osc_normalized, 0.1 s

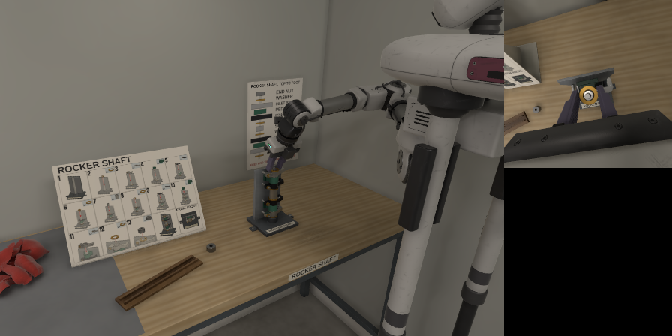R 651 178 220, 44 5 -90, 10 -99 0, 32. Base. Camera -278 735 654, 83 -42 -38, -45 -89 1

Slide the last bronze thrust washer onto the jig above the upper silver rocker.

[0.000, 0.000, 0.000, 0.000, 0.000, 0.000, 0.20, 0.000, 0.000, 0.000]
